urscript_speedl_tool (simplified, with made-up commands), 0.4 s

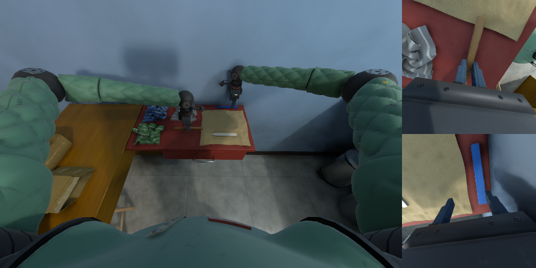R 212 600 739, 0 100 0, 1 0 100, 72. L -78 623 534, -1 100 0, 1 0 -100, 13. Base. Head 0 52. Camera 1432, 0 79 61, 100 0 0

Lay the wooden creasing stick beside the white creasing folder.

right: speedl(in_tool([-0.001, 0.000, 0.001, 0.00, 0.00, 0.00]), a=5)
right: rq_move(88)
left: speedl(in_tool([0.158, 0.003, -0.004, 0.00, 0.00, 0.02]), a=5)
left: rq_move(237)
set_base([0.000, 0.000, 0.000])
set_head([0.00, 0.00])
